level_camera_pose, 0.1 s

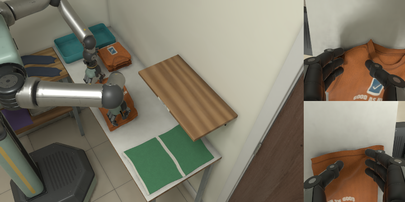R -164 1324 933, 1 100 0, -87 1 -49, 43, tips 0 -31 145, 23 30 146, 0 30 146, -23 29 146. L -328 1336 1202, 0 100 0, 82 0 57, 44, tips 0 32 145, 23 -30 147, 0 -30 147, -23 -30 147. Base. Camera 2130, 1 78 62, 100 -1 0
R459831483501600500413501451043t500500500i500500500m500500500r500500500 L418834550500600500582500557044t500500500i500500500m500500500r500500500 B500500500

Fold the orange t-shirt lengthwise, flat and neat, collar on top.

R458832484501600501414501450044 L418834550500600500583500556044
